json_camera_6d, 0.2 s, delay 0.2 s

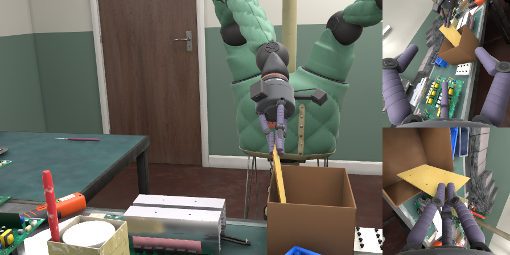R 171 41 847, -7 82 -57, 21 -54 -81, 6. L 498 -27 933, -95 19 -26, -25 10 96, 102. Camera 1236, -4 -96 -27
{"right": {"position": [0.171, 0.041, 0.847], "rotation": [0.976, 0.172, 0.134, 0.208, -0.545, -0.812], "gripper": 0.006}, "left": {"position": [0.498, -0.027, 0.933], "rotation": [-0.205, -0.978, 0.048, -0.246, 0.099, 0.964], "gripper": 0.102}}

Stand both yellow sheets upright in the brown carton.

{"right": {"position": [0.173, 0.081, 0.859], "rotation": [0.976, 0.172, 0.134, 0.208, -0.548, -0.810], "gripper": 0.000}, "left": {"position": [0.498, -0.027, 0.933], "rotation": [-0.205, -0.977, 0.049, -0.245, 0.100, 0.964], "gripper": 0.102}}
